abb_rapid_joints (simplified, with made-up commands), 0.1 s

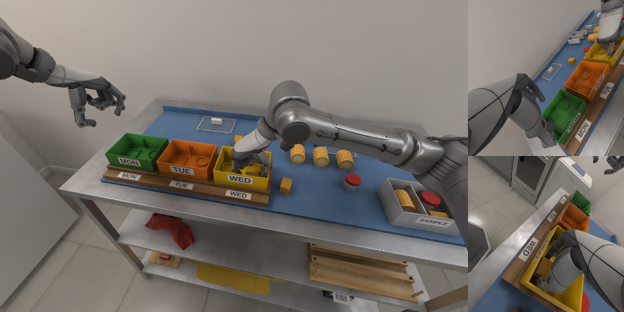R joints 65 47 -54 124 81 -78 7, 526 -50 61, -4 -20 -98, 18 96 -21, 25, tips 14 22 134, 16 79 135, 7 48 67, -11 46 60. L joints 72 92 -55 122 97 -58 16, 585 326 210, 0 0 -100, -82 58 0, 30, tips 14 -19 122, 17 -83 124, 7 -47 80, -11 -44 71. Torso joints 632. Base. Head 0 42. Camera 139 1 487, 74 0 -67, 0 -100 0
T_ROB_R: MoveAbsJ [65.1,46.6,-54.1,124.3,81.5,-78.4,7.0], v10, fine, tool0;
T_ROB_R: g_MoveTo 25.4;
T_ROB_R: Set_thumb [13.9,22.0,133.9];
T_ROB_R: Set_index [16.5,78.8,135.1];
T_ROB_R: Set_middle [6.9,48.4,67.4];
T_ROB_R: Set_ring [-11.4,46.3,60.4];
T_ROB_L: MoveAbsJ [71.9,92.0,-55.1,122.5,97.2,-58.2,16.3], v10, fine, tool0;
T_ROB_L: g_MoveTo 30.2;
T_ROB_L: Set_thumb [14.4,-18.5,122.2];
T_ROB_L: Set_index [16.7,-82.9,123.7];
T_ROB_L: Set_middle [6.9,-47.0,80.4];
T_ROB_L: Set_ring [-10.8,-43.9,71.3];
Set_torso [632.1];
Set_base [0.0,0.0,0.0];
Set_head [-0.1,41.9];

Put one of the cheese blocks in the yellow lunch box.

T_ROB_R: MoveAbsJ [65.6,46.7,-53.7,124.4,82.2,-78.7,7.2], v20, fine, tool0;
T_ROB_R: g_MoveTo 25.5;
T_ROB_R: Set_thumb [14.0,21.8,133.9];
T_ROB_R: Set_middle [6.9,48.1,68.1];
T_ROB_R: Set_ring [-11.5,45.9,60.6];
T_ROB_L: g_MoveTo 30.1;
T_ROB_L: Set_thumb [14.1,-18.5,122.2];
T_ROB_L: Set_index [16.5,-83.4,123.7];
T_ROB_L: Set_middle [6.2,-47.0,80.1];
T_ROB_L: Set_ring [-10.7,-43.9,71.4];
